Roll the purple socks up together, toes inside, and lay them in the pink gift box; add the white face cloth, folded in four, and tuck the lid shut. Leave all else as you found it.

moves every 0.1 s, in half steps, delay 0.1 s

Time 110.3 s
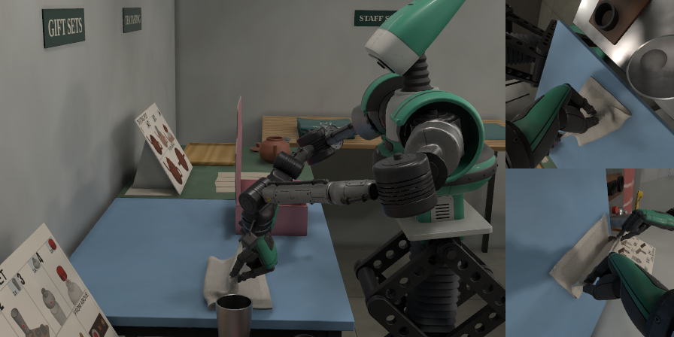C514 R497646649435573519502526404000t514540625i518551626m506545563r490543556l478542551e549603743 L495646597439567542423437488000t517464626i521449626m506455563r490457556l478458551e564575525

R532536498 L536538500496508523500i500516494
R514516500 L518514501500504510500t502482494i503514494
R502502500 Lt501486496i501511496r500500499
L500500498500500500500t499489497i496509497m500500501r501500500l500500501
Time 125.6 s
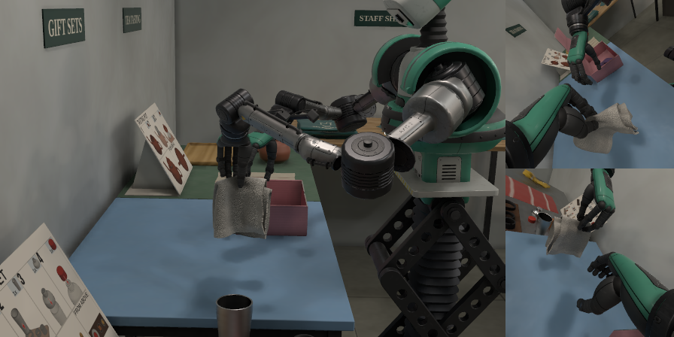C514 R503606666488598488429483432060t515510624i520585625m504584625r487585622l473587609e574581756 L494598628500600509501509400006t514471625i520451625m504449625r487453621l472451610e552571545

R500496500
hold
hold
hold
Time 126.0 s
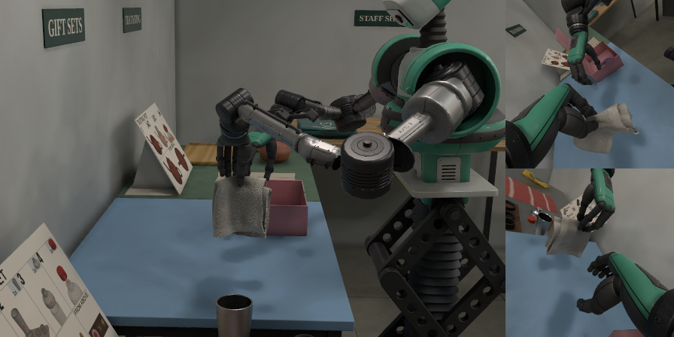C514 R503606666488598488429483432060t515510624i520585625m504584625r487585622l473587609e573581757 L494598628500600509501509400006t514471625i520451625m504449625r487453621l472451610e551571545

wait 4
B499497500
B497491500
B495485500
B493479500
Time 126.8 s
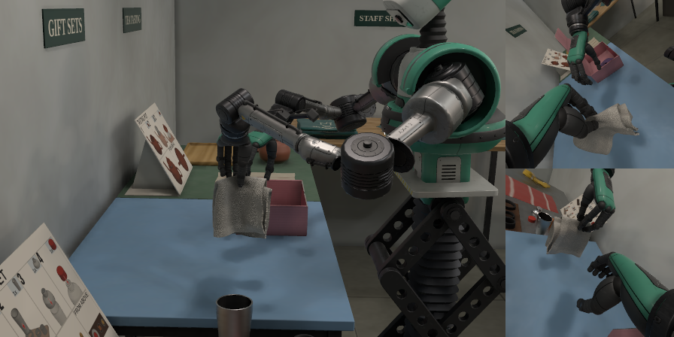C514 R503606667488599488429483432060t515510624i520585625m504584625r487585622l473587609e574581758 L495598629500600509501509400006t514471625i520451625m504449625r487453621l472451610e552571546

B492474500
B490468500
B488464500
B486459500
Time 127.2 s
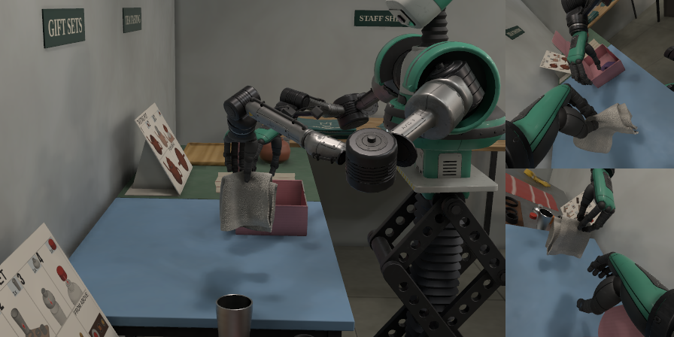C514 R507606678488598488429483432060t515510624i520585625m504584625r487585622l473587609e577581768 L498598641500600509501509400006t514471625i520451625m504449625r487453621l472451610e555571556

B486456500
B485452500
B484450500
B482448500
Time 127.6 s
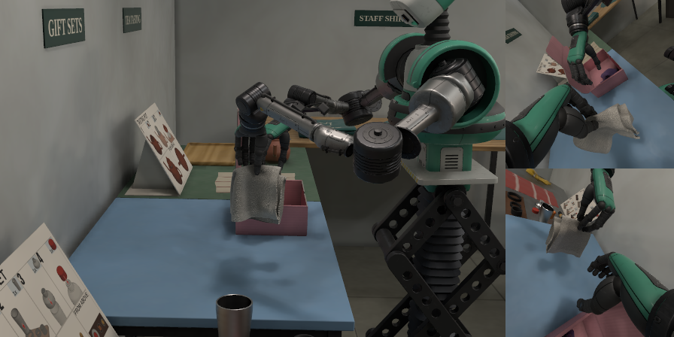C514 R513606696487598488429483432060t515510624i520585625m504584625r487585622l473587609e583581785 L505598659500600509501509400006t514471625i520451625m504449625r487453621l472451610e561571573

B482446500
B482445500
B482445501
B482446500
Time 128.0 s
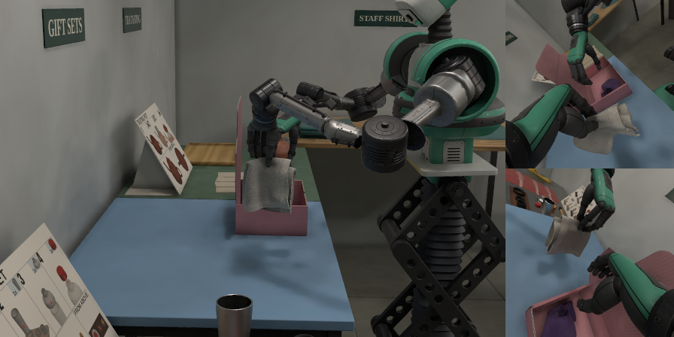C514 R521606718487598488429483432060t515510624i520585625m504584625r487585622l473587609e591581806 L513598680500600509501509400006t514471625i520451625m504449625r487453621l472451610e569571595

B483446500
B484448500
B484451501
B485454500
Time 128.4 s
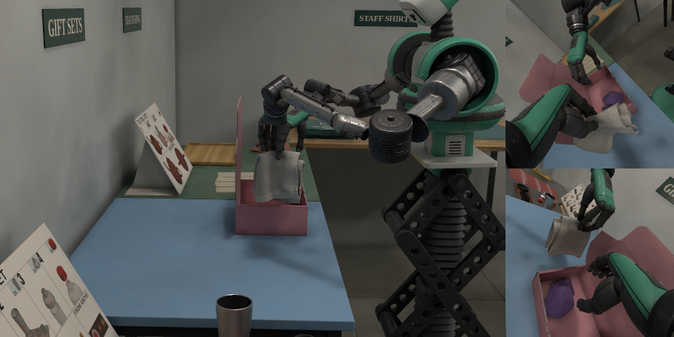C514 R528606739487598488429482432060t515510624i520585625m504584625r487585622l473587609e598581828 L520598702500600509501509400006t514471625i520451625m504449625r487453621l472451610e576571616

B486457500
B487461500
B488466500
B490471500
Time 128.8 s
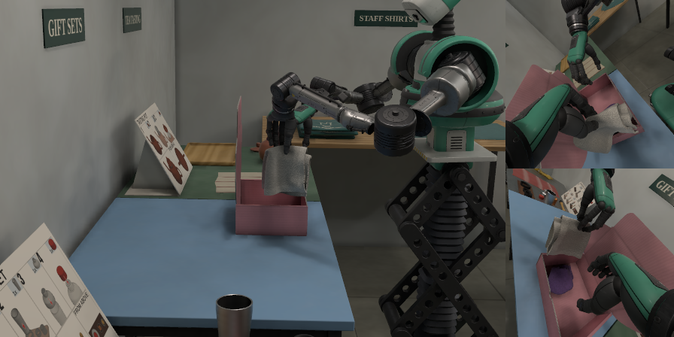C514 R534606756487598488429482432060t515510624i520585625m504584625r487585622l473587609e604581845 L526598718500600509501509400006t514471625i520451625m504449625r487453621l472451610e582571633

B493476500
B494482500
B496487500
hold
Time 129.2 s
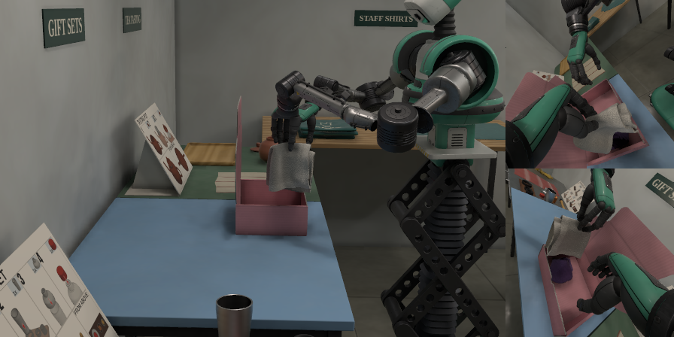C514 R537606765487598488429482432060t515510624i520585625m504584625r487585622l473587609e607581855 L529598727500600508501508400006t514471625i520451625m504449625r487453621l472451610e586571643

hold
hold
hold
hold
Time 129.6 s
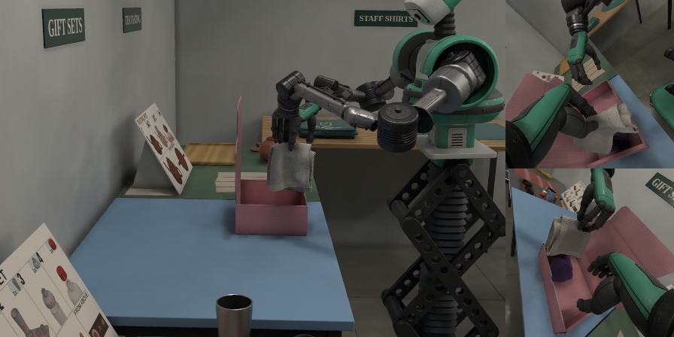C514 R538606765488598488429483432060t515510624i520585625m504584625r487585622l473587609e608581857 L529598728500600509501509400006t514471625i520451625m504449625r487453621l472451610e586571645

hold
hold
hold
hold
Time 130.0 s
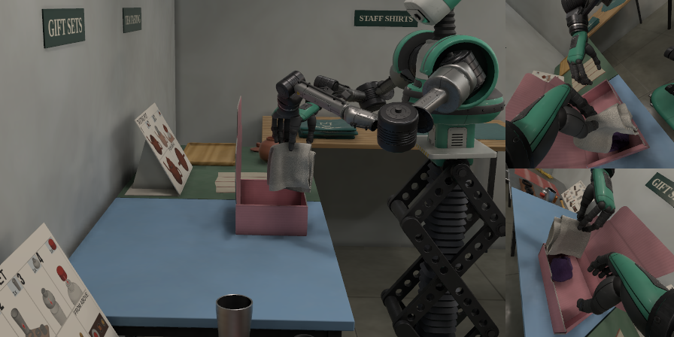C514 R538606766487598488429482432060t515510624i520585625m504584625r487585622l473587609e608581856 L529598728500600509501509400006t514471625i520451625m504449625r487453621l472451610e586571645

hold
hold
hold
hold
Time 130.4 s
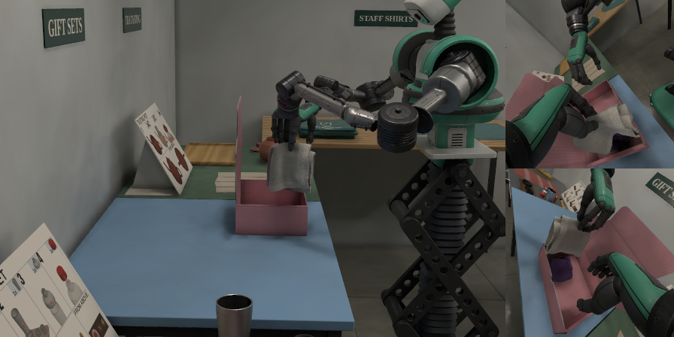C514 R538606765488598488429483432060t515510624i520585625m504584625r487585622l473587609e608581856 L529598728500600509501509400006t514471625i520451625m504449625r487453621l472451610e586571645

hold
hold
hold
hold
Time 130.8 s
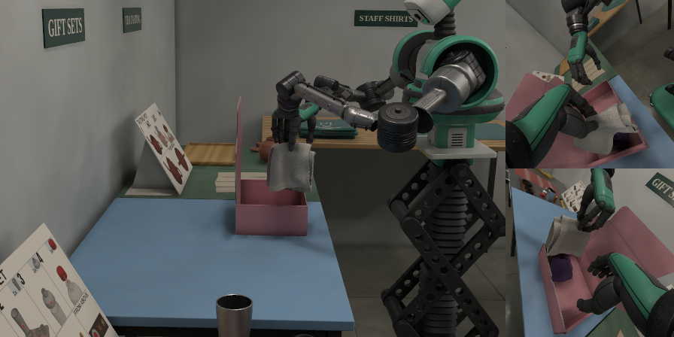C514 R538606765488598488429483432060t515510624i520585625m504584625r487585622l473587609e608581856 L529598728500600509501509400006t514471625i520451625m504449625r487453621l472451610e586571645

hold
hold
hold
hold
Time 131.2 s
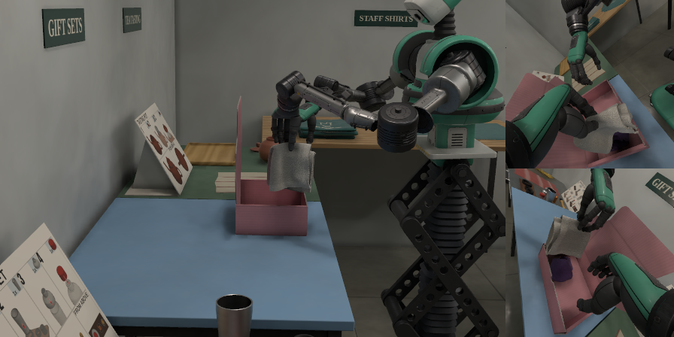C514 R538606765488598488429483432060t515510624i520585625m504584625r487585622l473587609e608581856 L529598728500600509501509400006t514471625i520451625m504449625r487453621l472451610e586571645

hold
hold
hold
hold
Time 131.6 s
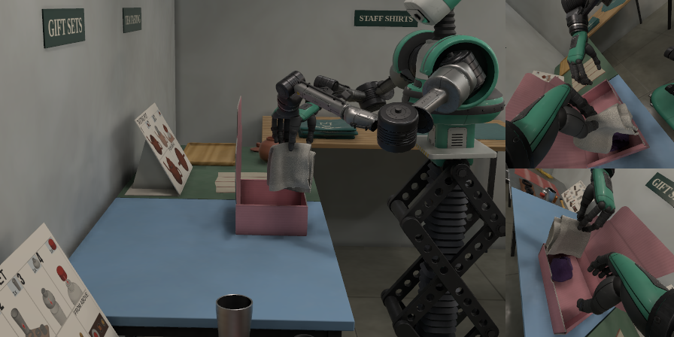C514 R538606765488598488429483432060t515510624i520585625m504584625r487585622l473587609e608581856 L529598728500600509501509400006t514471625i520451625m504449625r487453621l472451610e586571645

hold
hold
hold
R498494547496516487500 L486502539
R496490594489530473500 L473506578500502500500
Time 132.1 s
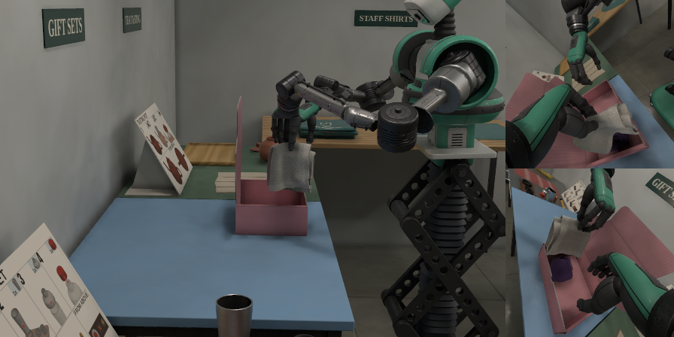C514 R538606765488598488429483432060t515510624i520585625m504584625r487585622l473587609e608581856 L529598728500600509501509400006t514471625i520451625m504449625r487453621l472451610e586571645

R496488627486540466500 L465508605500504500500
R496490627486540466500 L466508607
R495488623486540466500 L467510603500502502500
R493486615486540466500 L468510597500502502500
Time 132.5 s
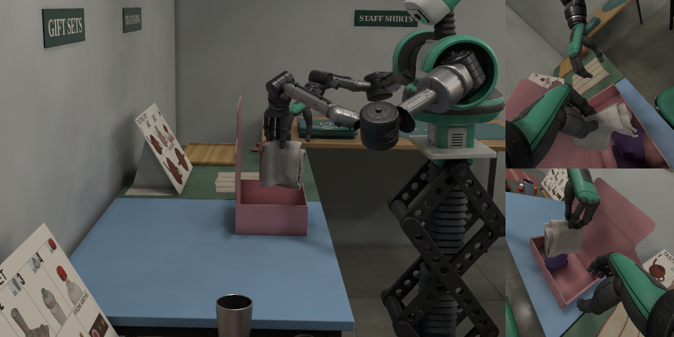C514 R537604786504598481413494452060t515509624i520585625m504584625r487585622l473587609e617571866 L523599745501600509500509400006t514471625i520451625m504449625r487453621l472451610e577573659

R489486601486540464500 L473514588500502502500
R482486586486540464500 L477522579
R473484568485542462500 L483532568500502502500
R466484552483544462500 L488538559e491500552
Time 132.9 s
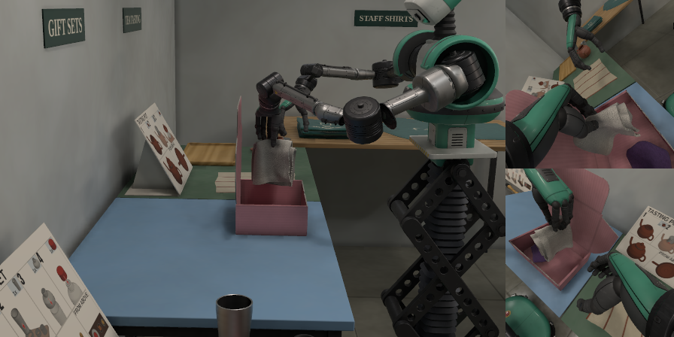C514 R535601806520592467404513477060t515509624i520585625m504584625r487585622l473587609e623562871 L517603763501600508498508400006t514471625i520451625m504449625r487453621l472451610e570572676

R461482533483544462500 L494544548
R457482522483546462500 L496548537
R453480512483546460500 L501550530
R455480508483546460500 L502548526
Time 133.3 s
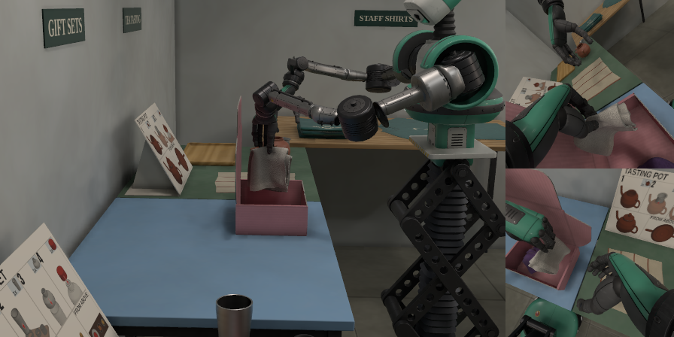C514 R528597814531580448407538504060t515509624i520585625m504584625r487585622l473587609e615566867 L515611773501600508498508400006t514471625i520451625m504449625r487453621l472451610e569573686

R456480506483544460500 L502546522502500500500
R456480504483544460500 L501544518504500499500
R456480502481544461500 L502542514
R457480499481544459500 L502538510504500501500
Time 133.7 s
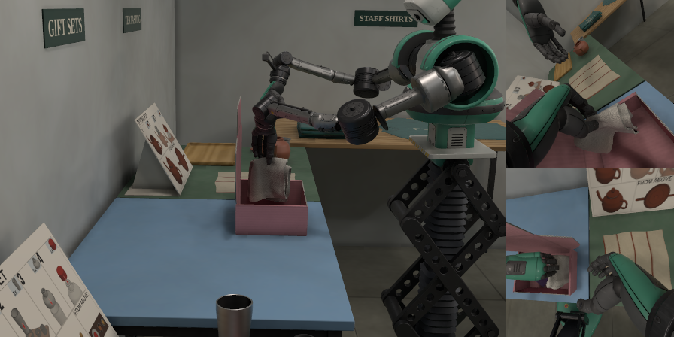C514 R519593815532563429426564524060t515509624i520585625m504584625r487585622l473587609e603568861 L515621778501600510498510401006t514471625i520451625m504449625r487453621l472451610e571576691

R459480497481544459500 L501536504504500501500
R460482493481542459500 L502536498507500503500
R461486488481542459500 L502536486507500505500
R463488486480540457500 L501538473507498505500
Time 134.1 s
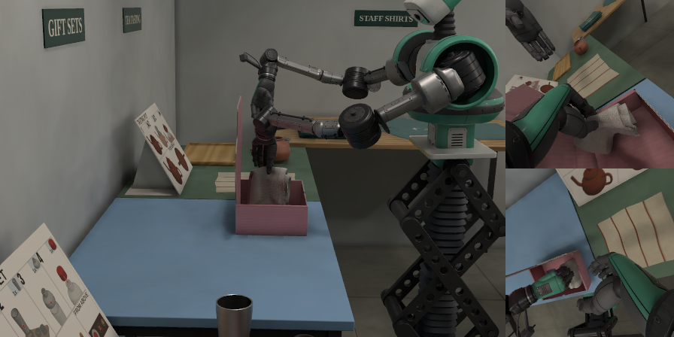C514 R510588813524544413457585531060t515509624i520585625m504584625r487585622l473587609e593568854 L515628780500599513497513401006t514471625i520451625m504449625r487453621l472451610e573580692

R464490482480538455500 L501538459507498507500
R464494480480538455500 L501540449506498509500
R468496477480538455500 L501540445506498509500e522522450
R470498477480536453500 L501540447504500510500
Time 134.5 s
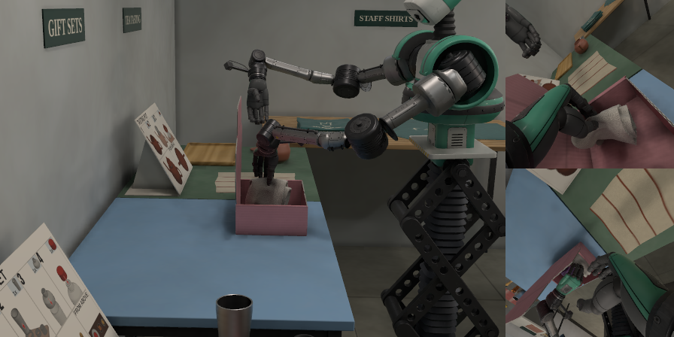C514 R503585810510525404494597525060t515509624i520585625m504584625r487585622l473587609e584565845 L515636773495598517498517402005t514470625i520451625m504449626r487453621l472451610e577585685

R473498474480534453500 L501538447502500512500
R477502474479532451500 L501540449500498512500
R481502473479532451500 L502538451498498513500
R483504471477530449500 L502538453496498513500
